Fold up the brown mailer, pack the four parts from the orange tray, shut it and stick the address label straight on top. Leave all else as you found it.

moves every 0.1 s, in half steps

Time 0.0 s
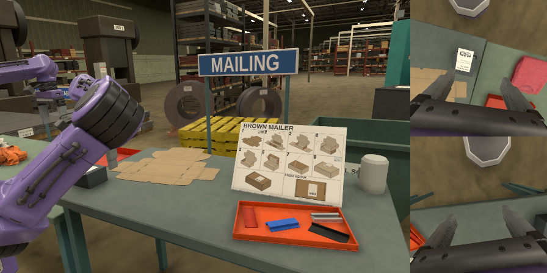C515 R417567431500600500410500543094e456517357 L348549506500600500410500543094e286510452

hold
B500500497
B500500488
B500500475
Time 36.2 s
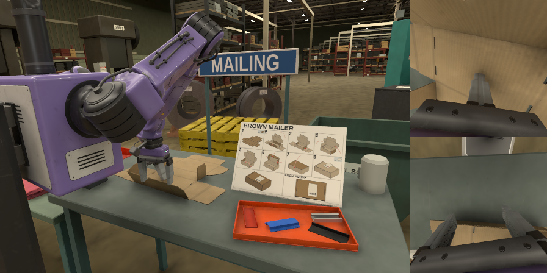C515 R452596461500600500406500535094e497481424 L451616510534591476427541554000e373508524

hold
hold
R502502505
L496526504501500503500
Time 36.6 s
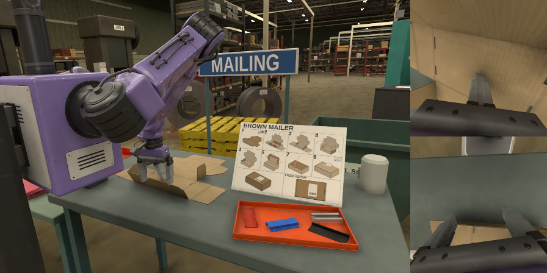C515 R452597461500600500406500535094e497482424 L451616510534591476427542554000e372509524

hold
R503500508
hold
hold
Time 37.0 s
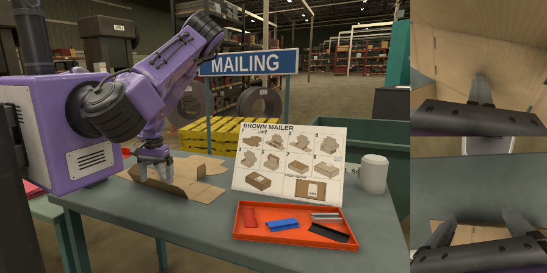C515 R452596461500600500406500535094e497482424 L451616510534591476427542554000e372509524

R503502508
hold
hold
R502502505
R503522504500496500500
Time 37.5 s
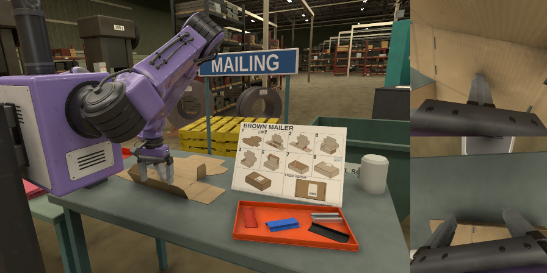C515 R452597461500600500406500535094e497482424 L451616510534591476427542554000e372509524

R505560503500492500500
R519572516500484500500
R536548545499472502500e521550515
R550512565500460500500e538544492
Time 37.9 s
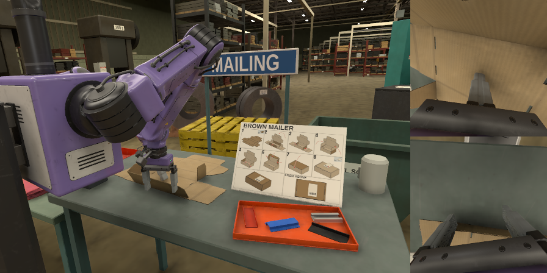C515 R455606463500600500404500527094e497488428 L451616510534591476427542554000e372509524

R557498569500454500500
R546500565500450500500
R525502566500450500500
R494500566500456500500
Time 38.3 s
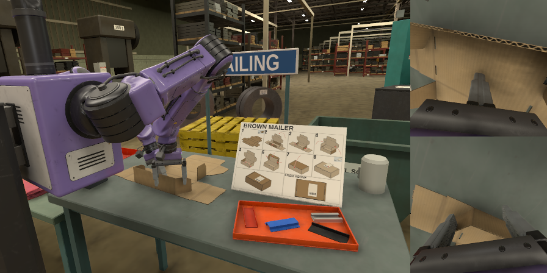C515 R462605475500600500400500495094e503494427 L451616510534591476427542554000e372509524

R464500563500470500500e478526536
R454500551500482500460
R461502534500492500460
R478504518500498500460
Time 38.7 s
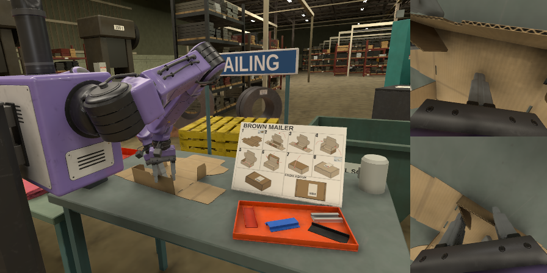C515 R456605482500600500401500484056e498498433 L451616510534591476427542554000e372509524

hold
R501502507500502500497
hold
R502502505500500500490
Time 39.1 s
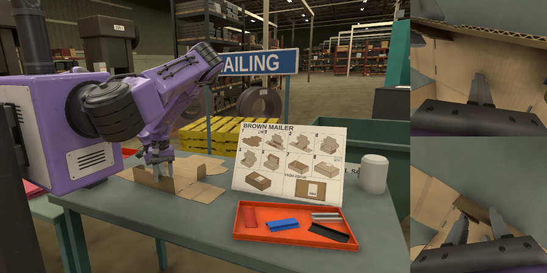C515 R455605483501600500401501484037e497498433 L451616510534591476427542554000e372509524

R502502505
hold
hold
R502502505499502502496
hold
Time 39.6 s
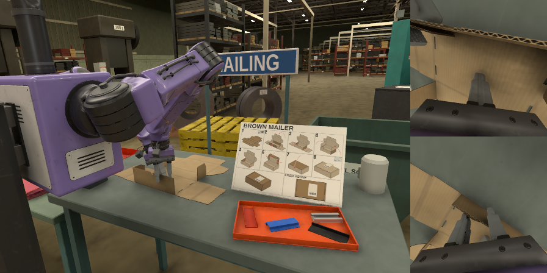C515 R455605483501600501401501483036e497498433 L451616510534591476427542554000e372509524

R502482505499504502540
R503444504499504502540
R517424511499496502540e517464466
R544440520498480499526e529486465
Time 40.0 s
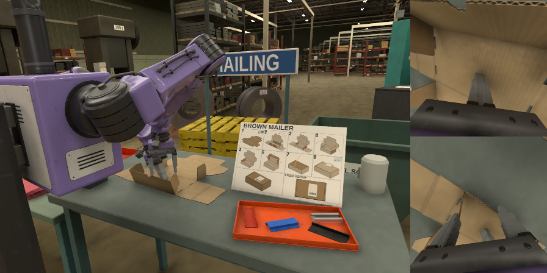C515 R455598483500600501401500483077e498493431 L451616510534591476427542554000e372509524

R567470531497466501500
R581488539497458501500
R581494543499458502500
R578500546500456500500
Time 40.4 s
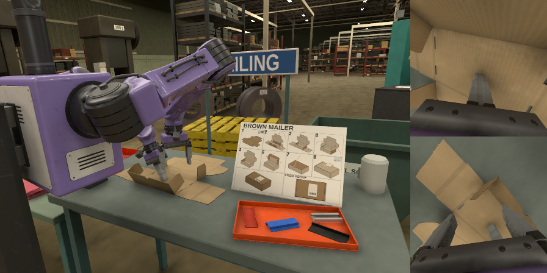C515 R469593489500600500409500459094e504497426 L451616510534591476427542554000e372509524

R573504550500458500500e517538497
R570512557498456499500e511546505
R565518562498458499500e505552512
R564522564501456498500
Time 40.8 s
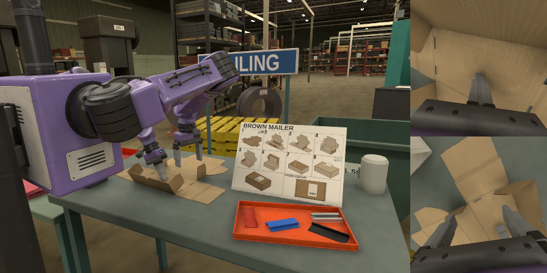C515 R481594498500600499422499437094e507504426 L451616510534591476427542554000e372509524

R562524564501456498500
R563524565501456498500
R551522555500464500500
R531514536
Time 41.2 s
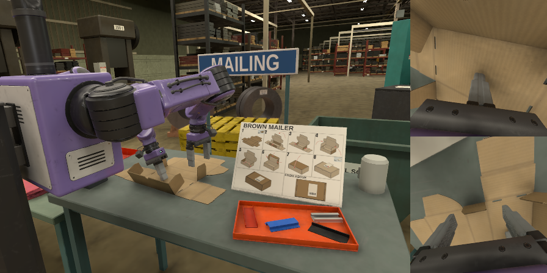C515 R490598507500600500440499420094e505512430 L451616510534591476427542554000e372509524

hold
hold
hold
hold
hold
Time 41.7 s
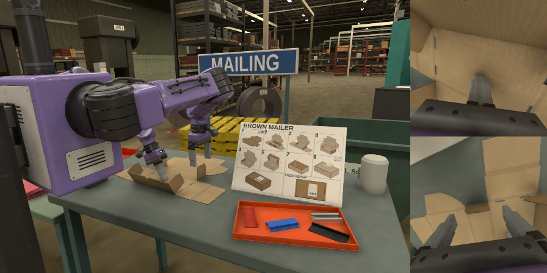C515 R491598508500600500441500419094e504513431 L451616510534591476427542554000e372509524

R504506506
R503506508
hold
hold
hold
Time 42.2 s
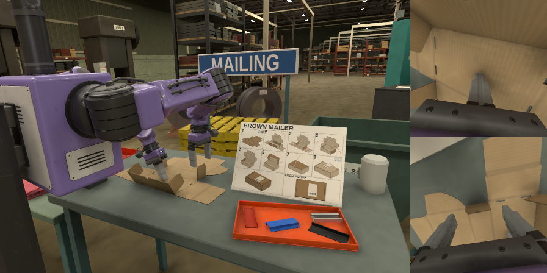C515 R491598508500600500441500419094e504514431 L451616510534591476427542554000e372509524

R500528504
R501554503
R499574502e496544509
R499570502500498500500
